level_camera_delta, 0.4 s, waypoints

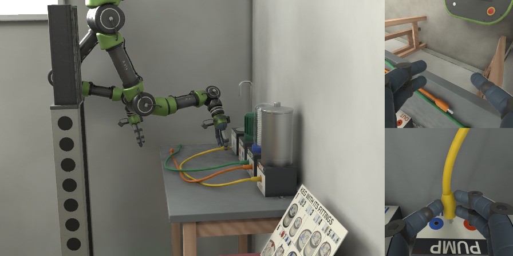R 133 571 2281, 17 98 5, -25 0 97, 12, tips 0 -15 144, 12 14 146, -12 14 146. L -269 602 2525, 27 86 -42, -11 46 88, 59, tips 0 38 145, 12 -37 147, -12 -38 146. Base. Camera 1519, 0 21 98, 100 2 0

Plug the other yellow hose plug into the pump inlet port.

R508529478499519500488t500518492i500481492m500484493 L500500500500500500501t500500500i500500500m500500500 B500500500
